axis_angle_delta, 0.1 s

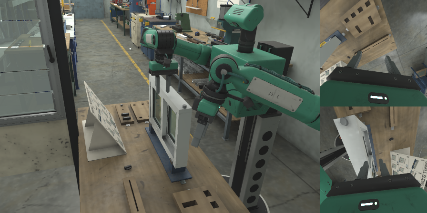R 498 98 1184, 0 0 -100, 100 0 0, 32. L 506 470 1184, 24 0 -97, 63 76 15, 72. Base. Camera 800 1012 1577, -27 -86 -44, -96 29 2

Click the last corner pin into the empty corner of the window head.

right position: 1.7 -5.2 -1.4; rotation: -0.52 0.58 -0.63 0.1
left position: 0.0 0.0 0.0
base: 0.0 0.0 0.0
